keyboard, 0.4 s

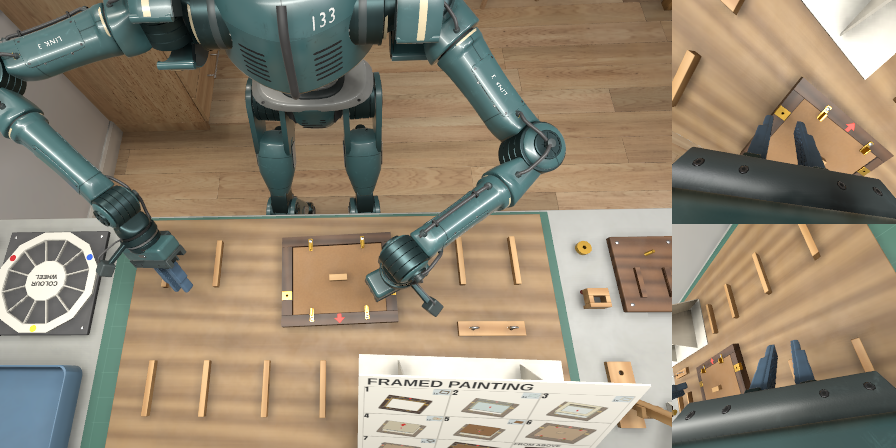R -366 818 175, 30 80 -52, -89 43 14, 20. L 75 836 170, 0 100 -1, -89 -1 -46, 30. Base. Camera 923, -5 94 35, 100 5 0

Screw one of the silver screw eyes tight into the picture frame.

L> d80 r6 s9 q26
